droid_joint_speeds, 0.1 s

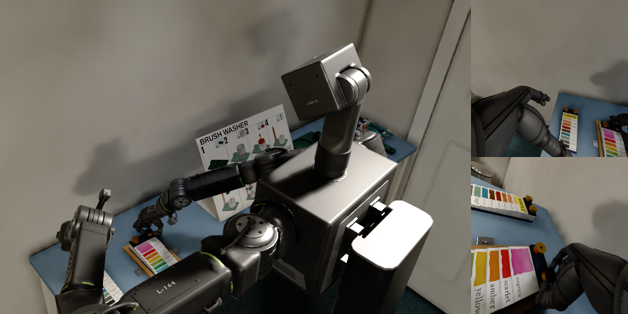R joints 55 7 -86 48 51 -31 18, 600 15 43, 0 0 -100, 82 58 0, 14, tips 16 21 90, 15 57 91, 5 37 59, -8 35 51, -18 34 46. L joints 91 90 -99 129 -118 48 -85, 461 303 331, 17 -56 -81, -84 -51 18, 81, tips 12 11 103, 20 -89 104, 5 -90 106, -8 -34 55, -18 -33 50. Torso joints 864. Base. Camera -281 721 1157, 51 -64 -58, -74 -66 8

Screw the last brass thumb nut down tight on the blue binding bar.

[0.00, 0.00, 0.00, 0.00, 0.00, 0.00, 0.00, 0.84, -0.045, 0.011, -0.002, 0.045, -0.015, -0.002, 0.000, 0.000, 0.000, 0.000, 0.000, 0.000, 0.000, 0.000, 0.000, 0.00, 0.00, 0.00, 0.00, 0.00, 0.00, 0.00, 0.00, 0.000, 0.000, 0.000, 0.000, 0.000, 0.000, 0.000, 0.000, 0.000, 0.000, 0.000, 0.000, 0.000, 0.000, 0.000, 0.000, 0.000, 0.000, 0.00]
